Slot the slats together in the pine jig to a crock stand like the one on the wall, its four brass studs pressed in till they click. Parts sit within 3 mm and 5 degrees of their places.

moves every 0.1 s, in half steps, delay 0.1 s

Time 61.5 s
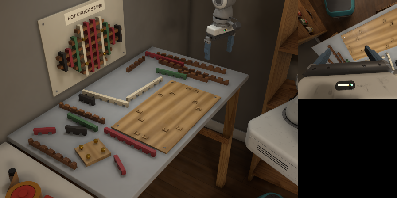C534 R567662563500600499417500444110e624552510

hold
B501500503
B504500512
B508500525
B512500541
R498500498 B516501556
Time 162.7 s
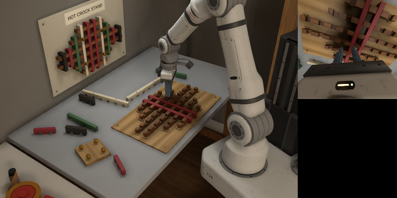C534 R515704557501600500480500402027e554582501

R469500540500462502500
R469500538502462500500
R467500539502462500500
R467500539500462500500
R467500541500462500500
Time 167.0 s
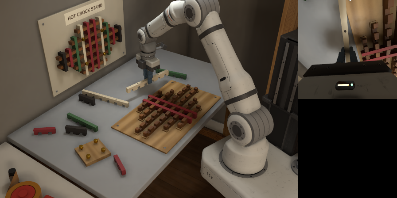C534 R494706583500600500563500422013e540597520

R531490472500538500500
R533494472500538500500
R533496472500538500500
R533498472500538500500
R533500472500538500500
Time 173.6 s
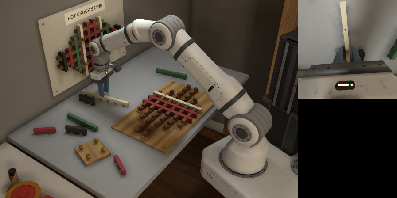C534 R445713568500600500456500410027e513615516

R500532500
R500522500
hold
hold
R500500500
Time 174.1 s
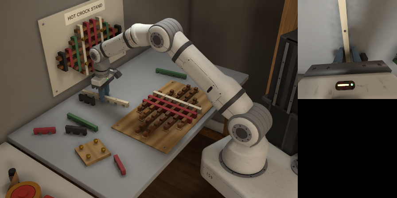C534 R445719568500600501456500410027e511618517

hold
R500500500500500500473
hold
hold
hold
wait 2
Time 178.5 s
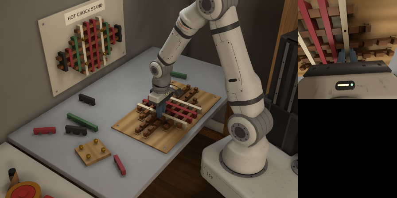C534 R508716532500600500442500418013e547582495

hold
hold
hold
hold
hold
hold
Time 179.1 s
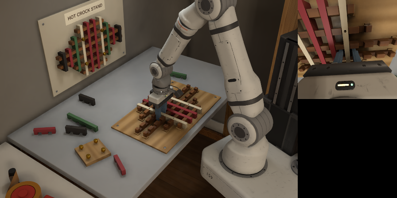C534 R508717532500600500442500418027e547582496

R500478500
R501454504
R505440526
R509442553500498500500
R512460581500496500500
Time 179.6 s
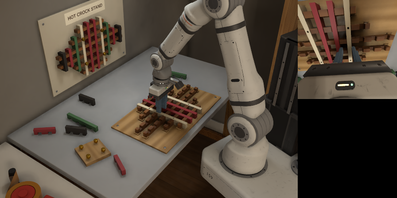C534 R508708536500600500442500418027e551580492

R516482597500494500500
R517496603500494498500
R517500605500496498500
R517500603502496500500
R517500603502494500500
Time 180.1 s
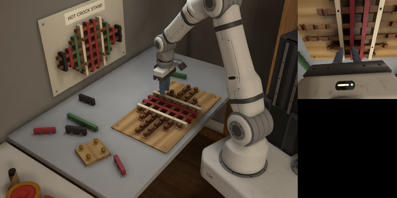C534 R513704562500600499446499416027e552583503

R517500603502494500500
R515500603502494500500
R517500603502494500500
R517500603
R517500603500496500500
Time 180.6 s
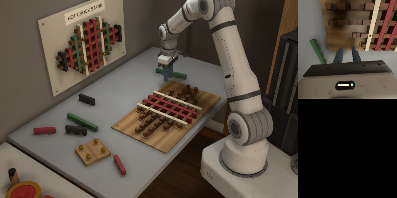C534 R516704587500600500451500413027e551592519

R515500603500494500500
R515502603502494500500
R517506599502494500500
R514514581
R510522559502498500500
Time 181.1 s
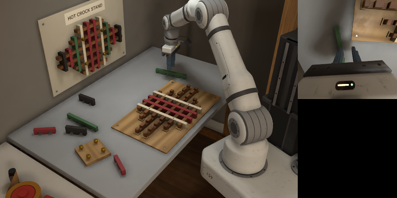C534 R521705617500600499455499411027e551606536

R504516530502498500500
hold
hold
R500498500
R498502500
R496518501
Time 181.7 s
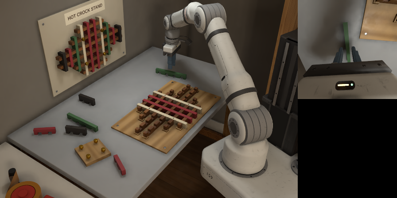C534 R522708623500600500456500410027e551613542

R496534501
R496542501
R498540500
R500532498
R500522500
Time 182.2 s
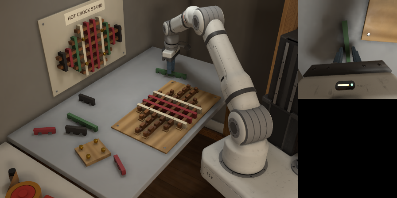C534 R521716623500600500456500410027e550616544

R500510500
hold
hold
hold
R500500500500500500473
hold
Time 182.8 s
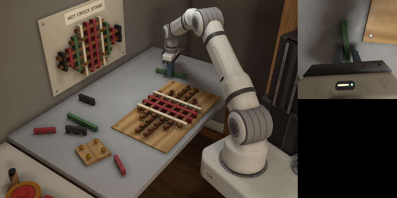C534 R521719623500600500456500410027e550618545

hold
hold
hold
hold
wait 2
R500478500
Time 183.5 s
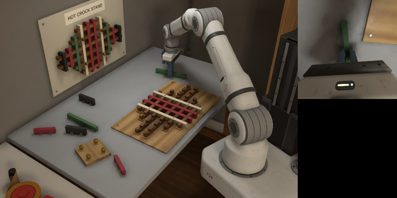C534 R521719623500600500456500410013e550618545

R501454494
R505434473500502500500
R509430446500504500500
R514450420500506500500
R516474401500508500500
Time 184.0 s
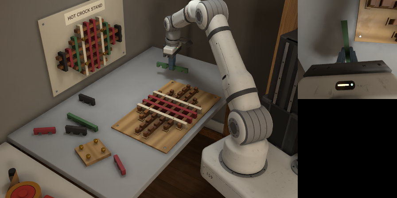C534 R523705615500600501454501411013e552608538

R515492395498510500500
R517498393498508500500
R519500393498508500500
R517500393498508500500
R517502395498508500500
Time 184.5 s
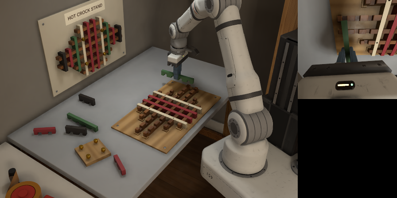C534 R528704587500600501447500415013e556590519

R515508399500508498500
R514516418500508498500
R509522440498506500500
R506516469
R503506490
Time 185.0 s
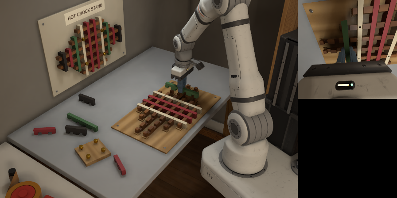C534 R531707565500600500442500419013e559583505

hold
hold
hold
R498510502
R496520502
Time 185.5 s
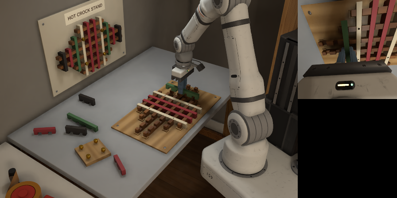C534 R531708565500600500442500419013e559582505

R496524501
R500522500
R500520500
R500516500
R500514498
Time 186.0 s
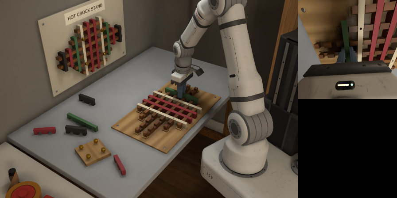C534 R531714565500600500442500419013e557585509

R500514500
R500516500
R500514500
hold
hold
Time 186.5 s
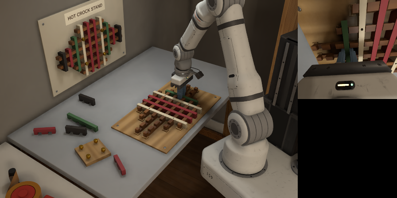C534 R531716565500600500442500419013e556586511

R500508500498500500514
hold
hold
hold
hold
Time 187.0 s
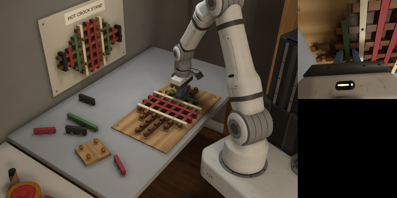C534 R531718565500600499442499419027e556586512

hold
R500498500
hold
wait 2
R500478500
R496456499
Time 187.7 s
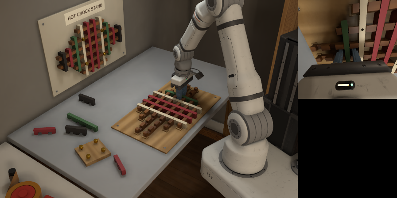C534 R531717565500600499442499419027e556586512

R475442491
R449442480
R426458471
R411480465
R405494464500500500500
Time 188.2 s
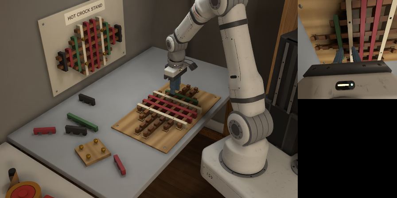C534 R521705561500600499442500419027e556582503

R403500464
R402500462
R403500464
R405500464
R404500462
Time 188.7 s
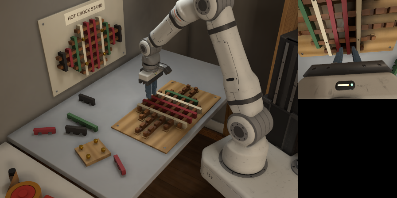C534 R495704551501600500442500419027e545585500

R402500462
R403500464
R405500464
R405500464
R404500462
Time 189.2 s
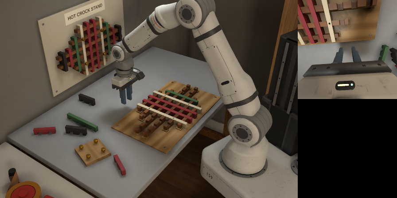C534 R469704541501600500442500419027e531590498

R402500462
R405500464500498502500
R405500464
R405502464
R407506463
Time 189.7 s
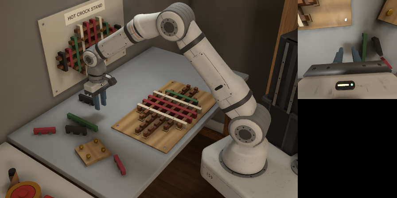C534 R444704531501600500443500418027e517599496

R424514471
R445520479
R472514489
R492506497
hold
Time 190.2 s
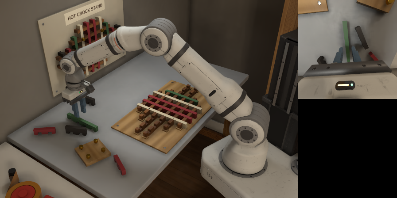C534 R426707524501600500443500418027e505609494

hold
R502518500
R506536501
R504546501
R502542500
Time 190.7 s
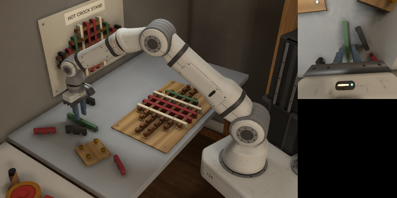C534 R426710524500600500443500418027e504610495

R500530500
R500520500
R500510500
hold
hold
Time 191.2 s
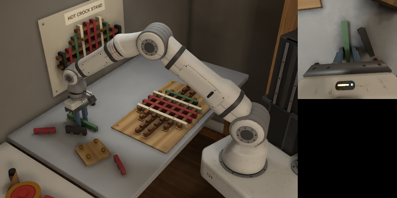C534 R427719524500600500443500418027e502613496

hold
R500500500
R500500500500500500473
hold
hold
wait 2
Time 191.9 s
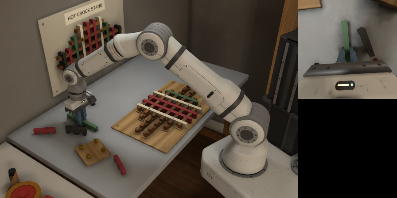C534 R427719524500600500443500418013e502613495

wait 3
R500478500
R504456499
R524436501
R548434500
R572448499
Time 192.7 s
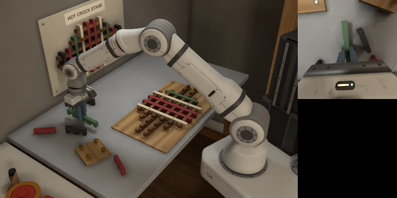C534 R429711524500600500443500418013e506609494

R589472499
R597490500
R601496499
R601500499
R599500500
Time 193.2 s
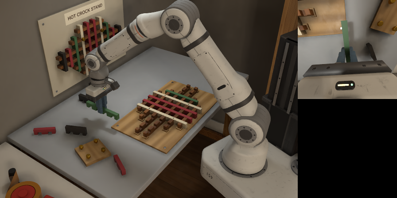C534 R449703524499600500443500418013e523593492

R599500500
R599500500
R599500500
R599500500
R601502499500502498500
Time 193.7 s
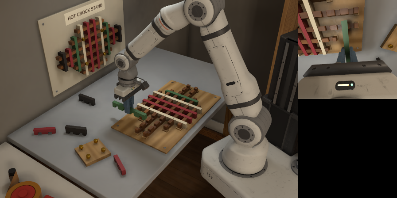C534 R478704524499600500443500418013e539583489

R596508498
R576516498
R554522499
R528516500
hold
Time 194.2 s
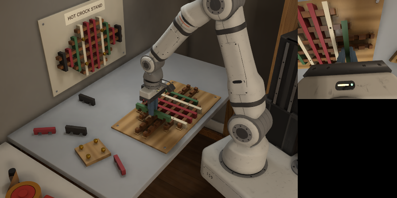C534 R501707524500600500442500419013e550578487

R500500500
hold
R500502500
R500510500
R502518502
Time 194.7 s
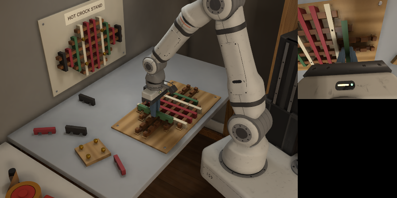C534 R502708524500600500442500419013e550578487

R502522502
R502522500
R500518500
R500516500
R500514500
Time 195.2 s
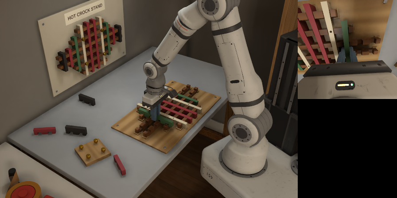C534 R502713524500600500442500419013e547580490

R500514500
R500514500
R500514500
hold
hold
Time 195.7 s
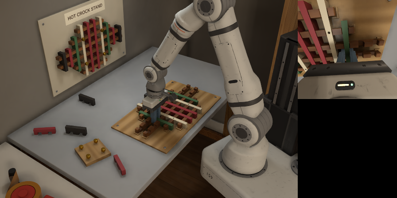C534 R502716524500600500442500419013e545581491

R500506500500500500514
hold
hold
hold
hold
hold
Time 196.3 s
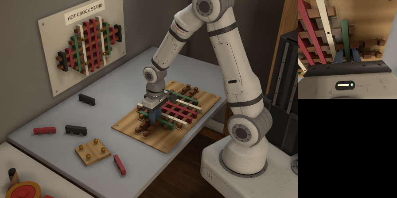C534 R502717524500600500442500419027e544582492

hold
hold
R500478500
R498454496
R487440475500504500500
R474442451500510500500
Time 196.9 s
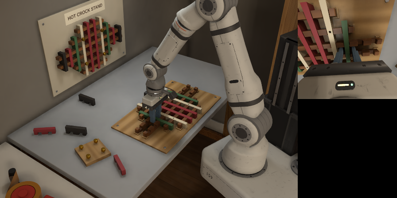C534 R502713524500600500442500419027e547580489

R460462426500516500500
R455482413500520500500
R450496408498522500500
R450500408498522500500
R450502408498522500500
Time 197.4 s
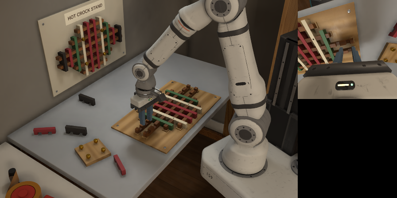C534 R492704505500600500430500428027e550577478

R450500406498522500500
R450500406498524502500
R450502406498524502500
R450504408498522500500
R452508409498522500500
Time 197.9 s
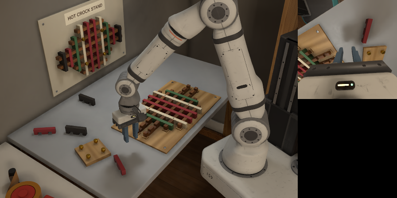C534 R479704480500600500417500445027e544578471

R460516426498518500500
R471522447498514502500
R484516472
R495506491500502500500
hold
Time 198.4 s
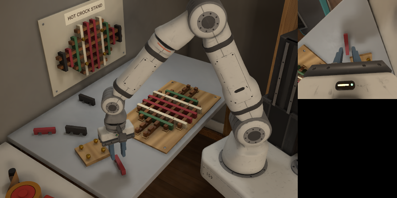C534 R470708463500600500410500457027e535582465

R500500500
R500502500
R502516504
R505534505
R504542503
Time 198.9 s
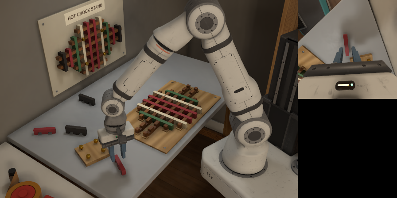C534 R470710463500600500410500457027e534582465

R502542500
R500532500
R500522500
hold
hold
